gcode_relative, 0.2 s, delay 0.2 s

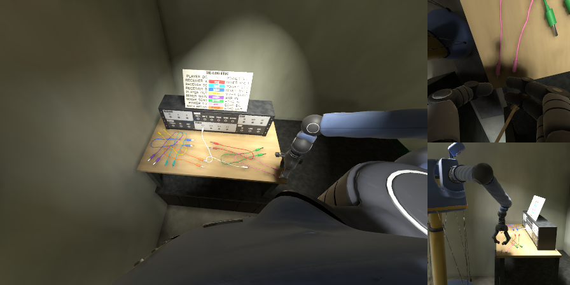R 344 -536 81, -5 -5 -100, 73 -69 0, 22, tips 0 -23 159, 15 21 160, -15 21 160. Head -19 53. Camera 122 -16 865, 57 -20 -80, -32 -95 0

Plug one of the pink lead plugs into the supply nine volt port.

G91 G1 X4.9 Y5.9 Z-17.6 A-2.0 B-0.9 C1.6 S22.2
